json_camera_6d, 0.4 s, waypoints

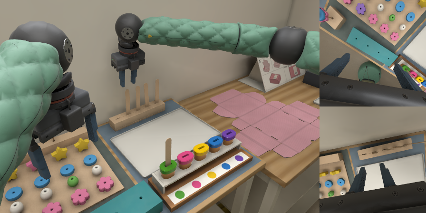R -120 -93 880, -11 74 66, 80 -33 51, 35. L -178 91 471, 1 85 53, 53 -46 71, 110. Camera 601, -1 -84 -54
{"right": {"position": [-0.120, -0.093, 0.880], "rotation": [-0.593, -0.582, 0.557, 0.798, -0.329, 0.506], "gripper": 0.035}, "left": {"position": [-0.178, 0.091, 0.471], "rotation": [-0.847, -0.276, 0.455, 0.532, -0.456, 0.714], "gripper": 0.110}}

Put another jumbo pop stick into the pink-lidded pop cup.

{"right": {"position": [-0.135, -0.087, 0.922], "rotation": [-0.592, -0.588, 0.550, 0.797, -0.330, 0.505], "gripper": 0.035}, "left": {"position": [-0.178, 0.091, 0.471], "rotation": [-0.847, -0.275, 0.455, 0.532, -0.456, 0.714], "gripper": 0.110}}
